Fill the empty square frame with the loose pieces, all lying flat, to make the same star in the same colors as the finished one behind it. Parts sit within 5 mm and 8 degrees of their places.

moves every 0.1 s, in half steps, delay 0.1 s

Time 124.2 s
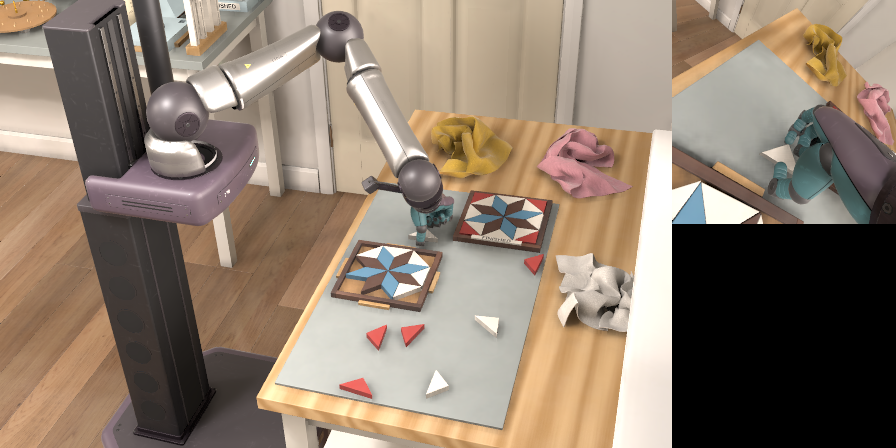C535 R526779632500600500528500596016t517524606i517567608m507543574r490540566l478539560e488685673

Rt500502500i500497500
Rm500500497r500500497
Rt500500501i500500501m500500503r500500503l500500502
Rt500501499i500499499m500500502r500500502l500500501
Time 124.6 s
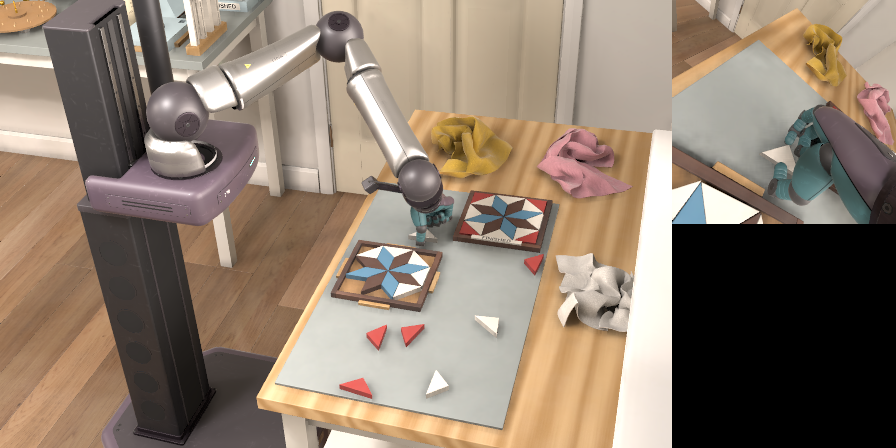C535 R526779632500600500528500596015t517525606i517566608m507543570r490540562l479539557e488685673

Rm499500500r500501500l500501500
Rt500503499i500497499m500500497r500500497l500501498
R497496500m500500497r500500497
R497490500m500500498r500501498l500500498
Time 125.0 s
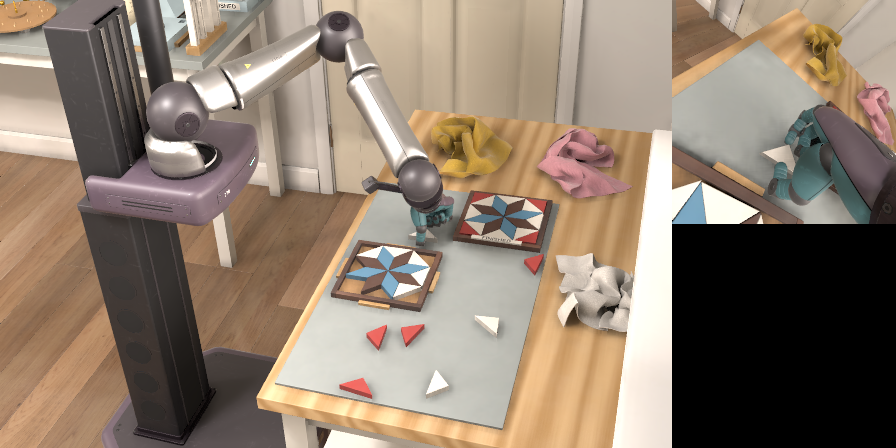C535 R526779632500600500528500596015t517525606i517567607m506543571r490540563l478540557e488685673

R498480501m500500498e496496505
R499472498
R492466489
R482466471
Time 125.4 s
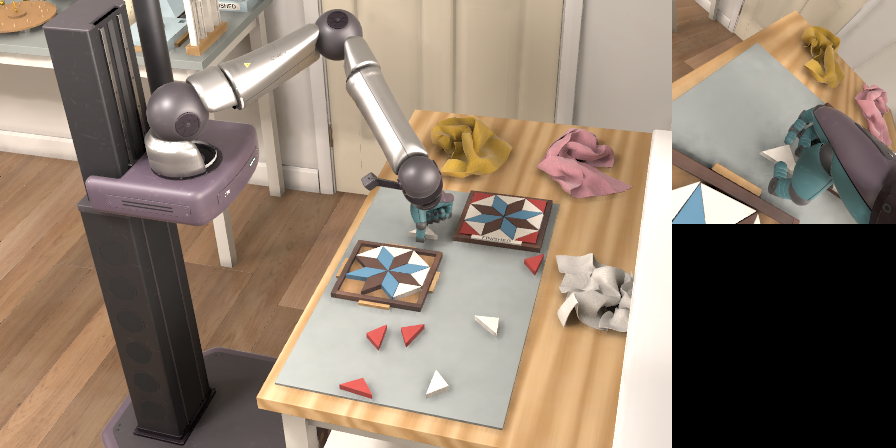C535 R526776632500600500528500596014t517526606i517567608m506543568r490541561l478540555e487683673

R468468444502502499500e510488473
R452470419e519494455
R442474401500504500500e525500441
R438482392500504500500
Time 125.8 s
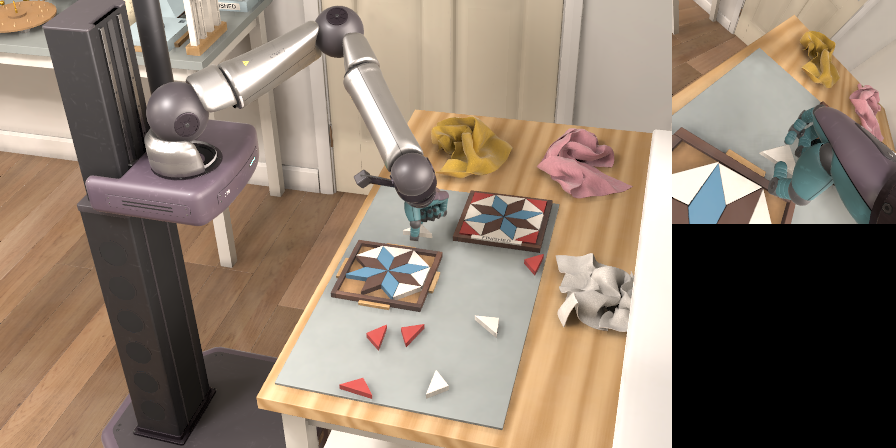C535 R521771622500600500529500596014t517526606i517567608m506543568r490541561l478540555e489681667

R437490390e526482408
R436496388500504500500e526488401
R434504390e520482390
R434512390500504500500e516490388
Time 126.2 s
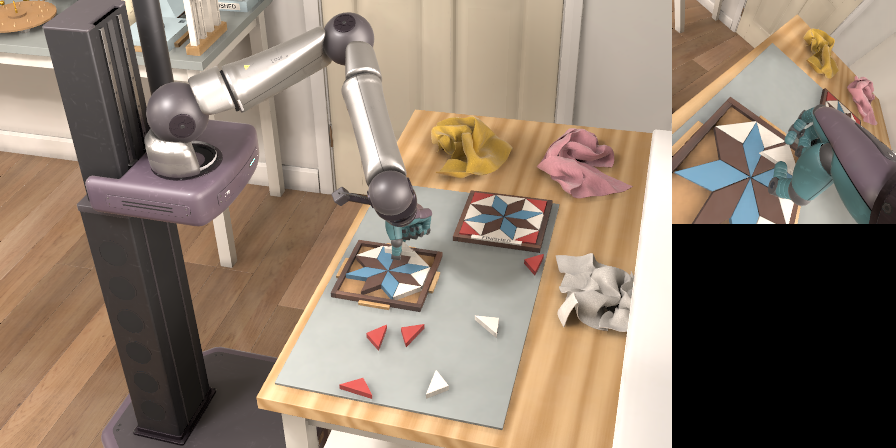C535 R510769603500600500531500595014t517526606i517567608m506543568r490541561l478540555e494679651

R441518402
R454522420
R469520449498502501500
R483512473
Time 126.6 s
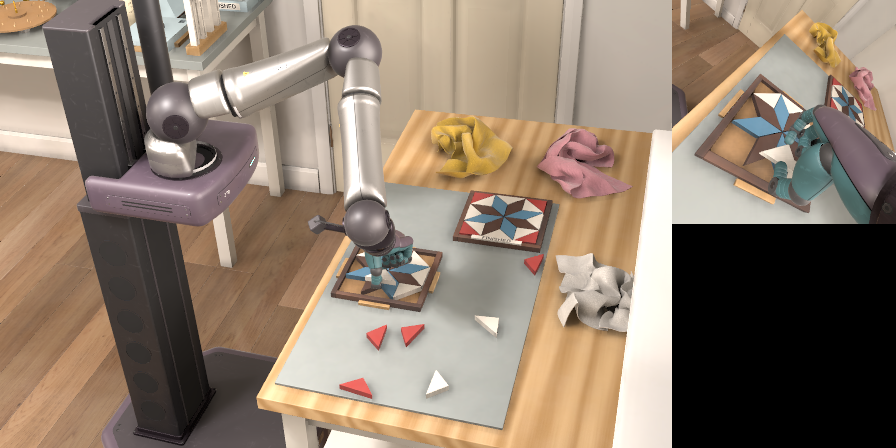C535 R501773588501600501532499595014t517526606i517567608m506543568r490541561l478540555e496680636

hold
R496502498500500500500
R497500500
hold
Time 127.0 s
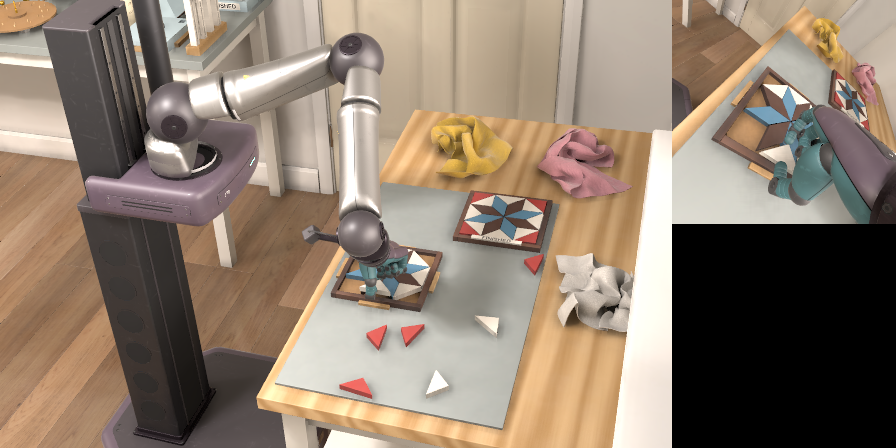C535 R500774585500600500533500594014t517526606i517567608m506543568r490541561l478540555e496681634

hold
R499506498501494502500
R499512498501490502500e501504487
R500514500501490502500e499496488
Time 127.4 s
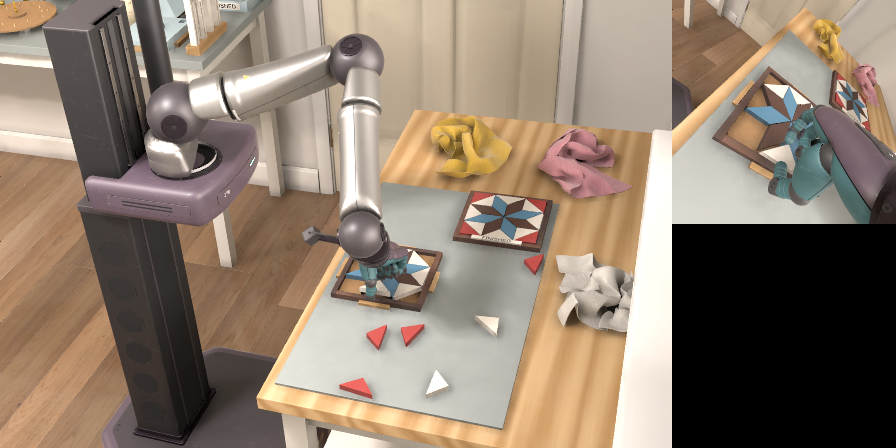C535 R500775585499600500531500595014t517526606i517567608m506543568r490541561l478540555e496681634

R500510503e496486488
R500504507
R501500509
R500500507
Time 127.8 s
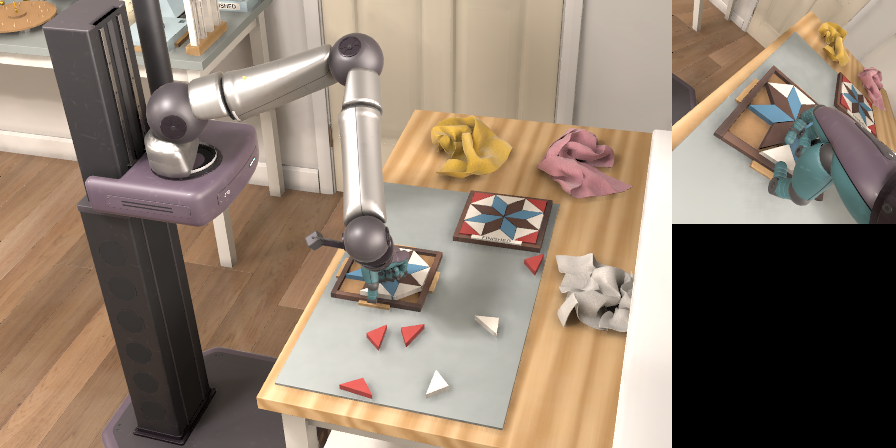C535 R500776586499600501528500596014t517526606i517567608m506543568r490541561l478540555e496680632

R501502504
R498504501
Rt500501500i501497499
R497502500i500499500
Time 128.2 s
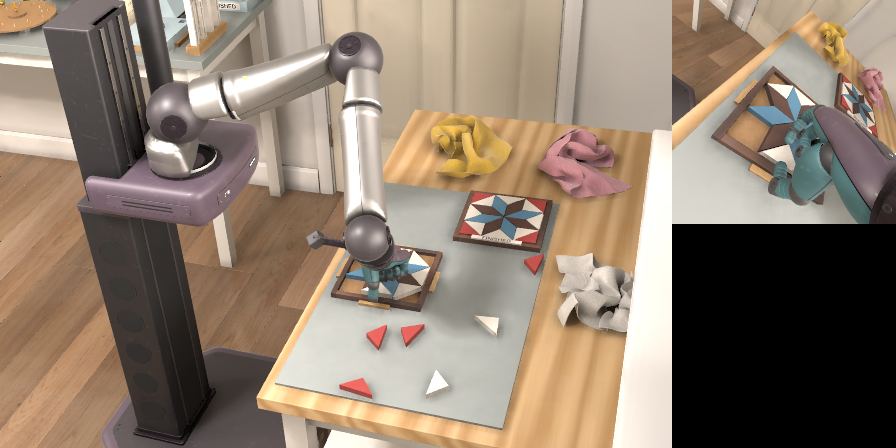C535 R501777587499600501528500596014t517526606i517567608m506543568r490541561l478540555e496679633

Rt500499500i500501500
Rt499497500i499504500
Rt499495501i499505500
Rt500496500
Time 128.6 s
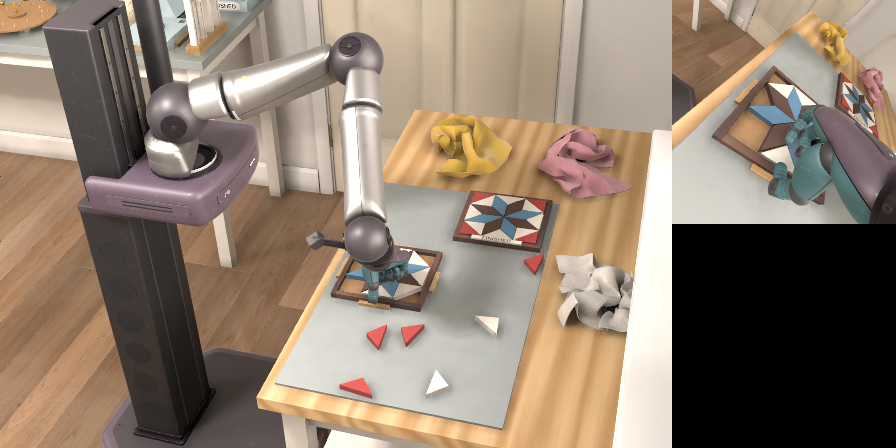C535 R501777587499600501528500596019t516523607i517570608m506543568r490541561l478540555e496679633

hold
Ri500502500
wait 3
R499490498
R498480497499500498500
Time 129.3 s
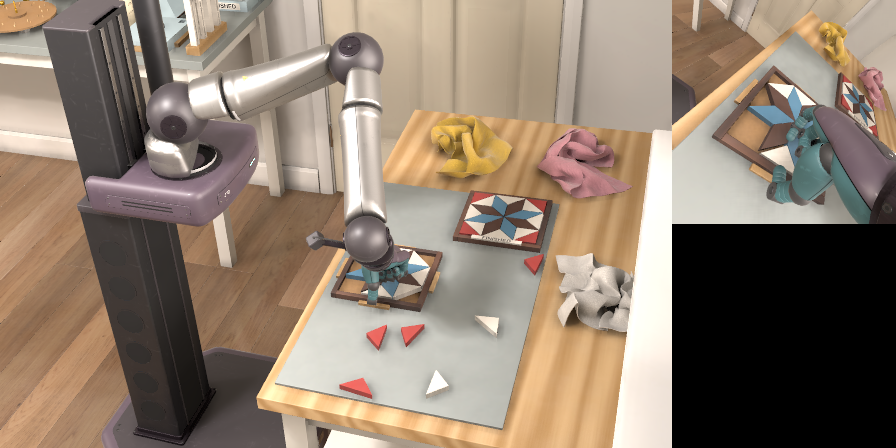C535 R501777587499600501528500596022t517521607i517573608m506543568r490541561l478540555e496679633

R495472479499502498500m500500502r500500501l500500501
R489470456499504498500m500500504r500500502l500500502e496492471
R484472426500508500500m500500504r500499503l501499503e493490434
R481476403500508500500m500500503r500499503e486484407
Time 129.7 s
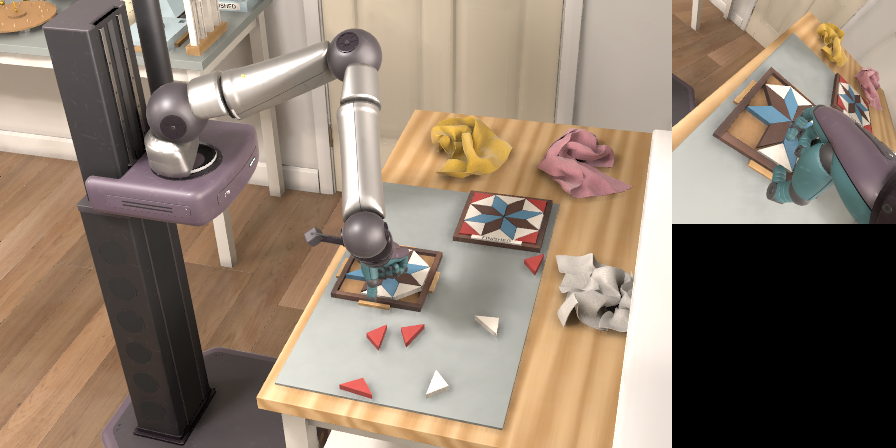C535 R500773582500600500530500596022t517521607i517573608m506543571r490541563l478540557e495677629

R478480388500510500500i500499500m500500502r500500502
R476486382500510500500r500500502l500500501e471486386
R476490382500510500500l500500501
R476494382499510498500m500500501
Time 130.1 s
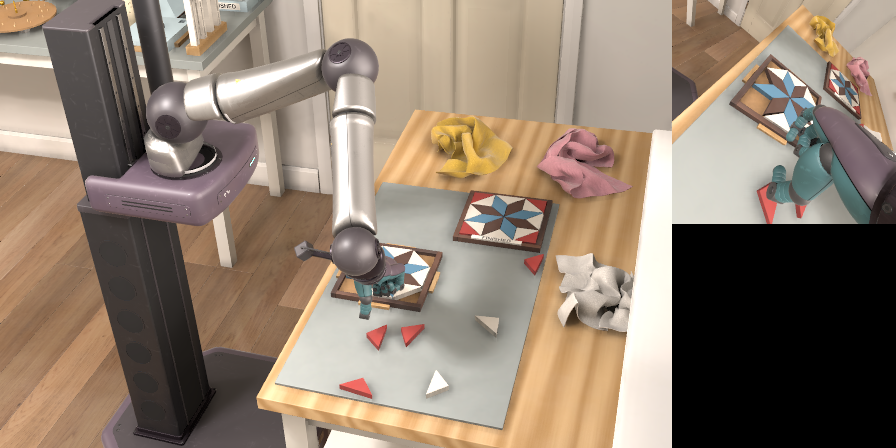C535 R497770564500600500535500594022t517521607i517572608m506543574r490541566l479539559e491675610

R474500384500510500500
R475506385500510500500e456520392
R477512384500510500500e452530394
R478516388499510498500
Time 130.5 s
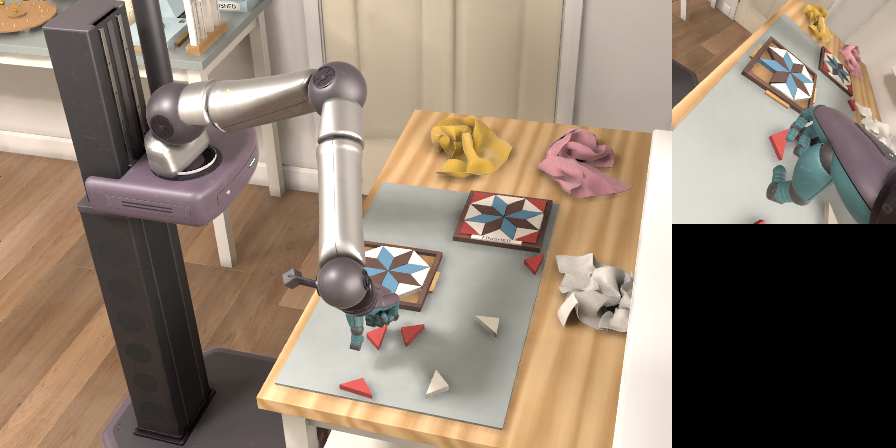C535 R493770544499600501540499592022t517521607i517572608m506543574r490540566l479539559e484678591

R480522406499508498500
R485522430499506498500
R491516460
hold
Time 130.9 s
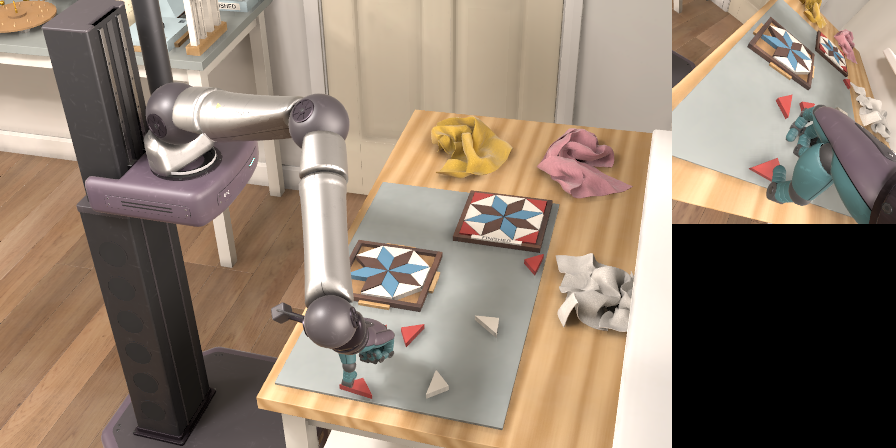C535 R490773528500600501544499590022t517521607i517572608m506543574r490540566l479539559e478685579

hold
hold
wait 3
R500498503
hold
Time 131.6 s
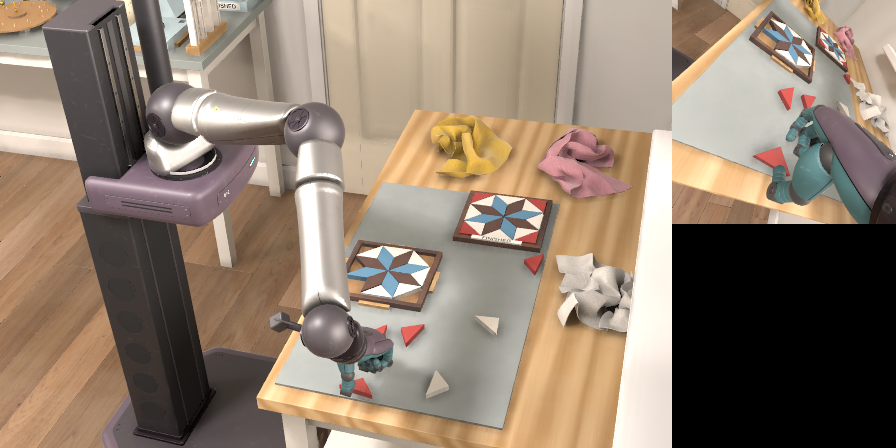C535 R490774527500600500545500589022t517521607i517572608m506543574r490540566l479539559e478685579

hold
R498512504500502500500
R498524504
R498530504
R498526501
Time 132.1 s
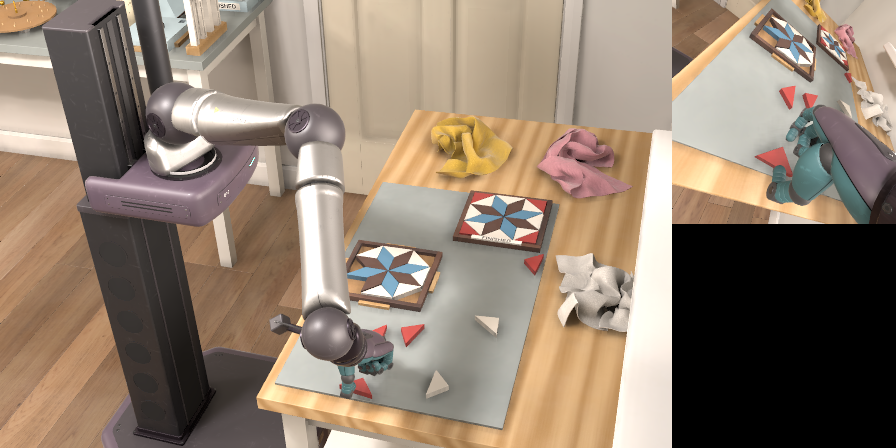C535 R490777527500600501545500589022t517521607i517572608m506543574r490540566l479539559e478686579

Re503516500
R498506501
hold
Rt500505500i500495500
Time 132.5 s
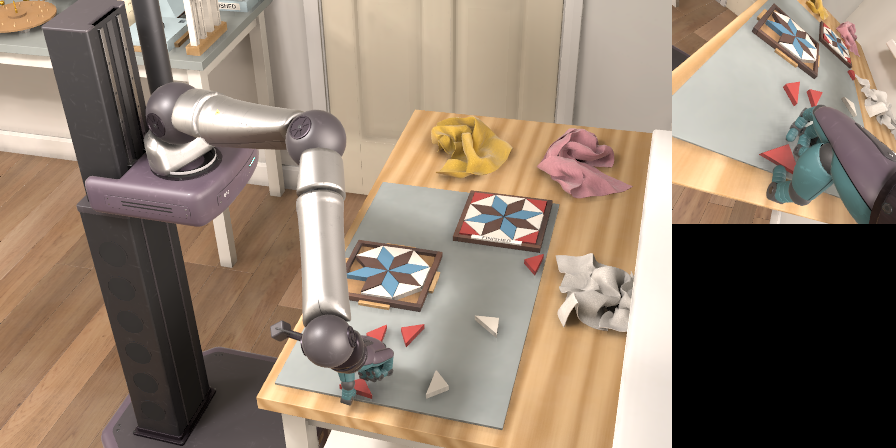C535 R490779527500600501545500589022t517521607i517572608m506543574r490540566l479539559e478688578

hold
Ri500495500
Rt500502500i500496500
Rt500498499i500499499
Rt500499499i500498499m500500498r500500498l500501499
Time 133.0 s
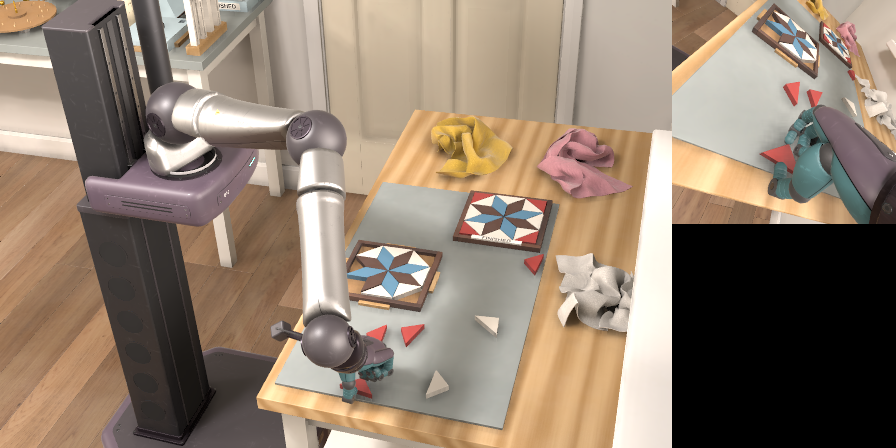C535 R490779527500600501545499589015t517525607i517567608m506543574r490540566l479539559e478688579

Rt500500499m500500497r500500497l501501498
Rt500502500i500497500m500500497l501500497
Rm500500497r500500497l500500498
Rt500502500m500500497l500500498
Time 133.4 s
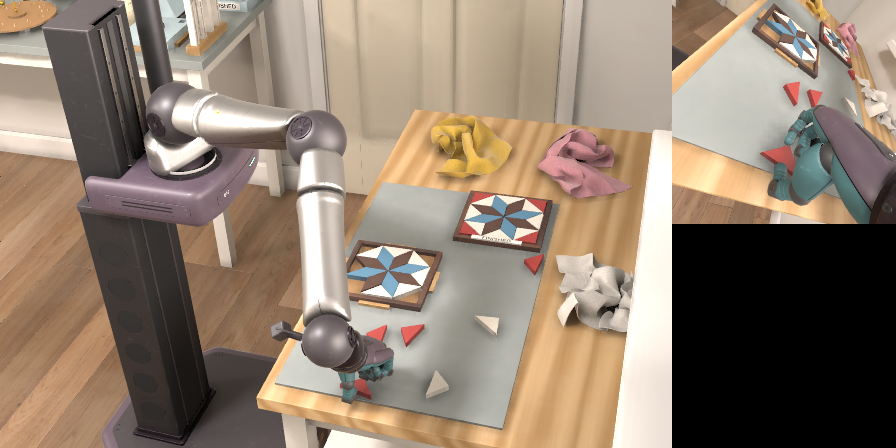C535 R490779527500600501545499589015t517525606i517566608m506543571r490540563l479539557e478688579

Rr500501498
Ri501497498l500501499
Rm500501499
R498496501
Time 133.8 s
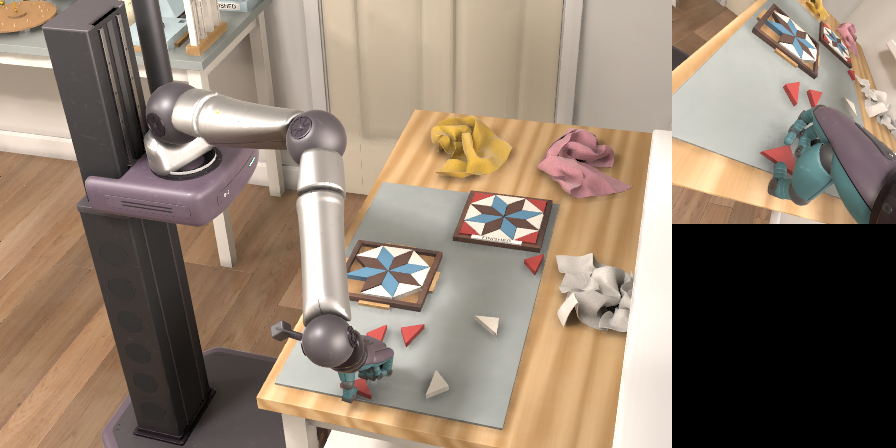C535 R490779527500600501545500589015t517525607i517566608m506543569r490541561l478540555e478688579

R498488501
R498480501
R498470501
R505468514498502501500
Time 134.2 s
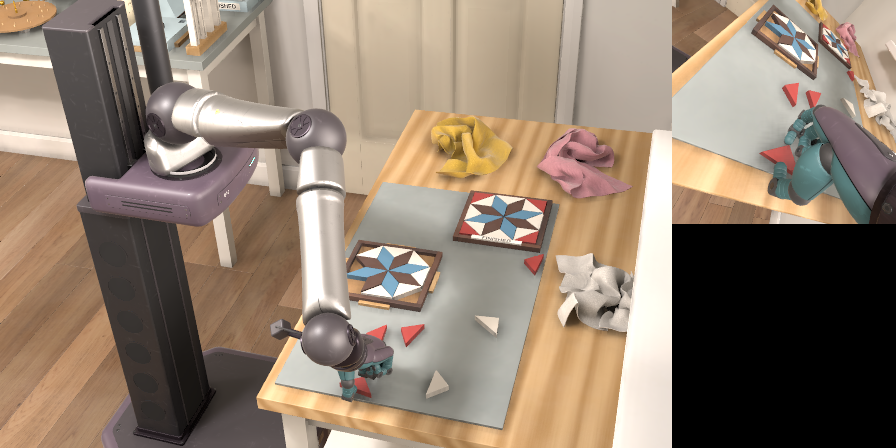C535 R490778527500600501545499589015t517525607i518566608m506544568r490541561l478540555e478687579

R515468536498508501500
R529472565500514500500e533456560
R541474593500522500500e540444584
R550478612500524500500e541440600
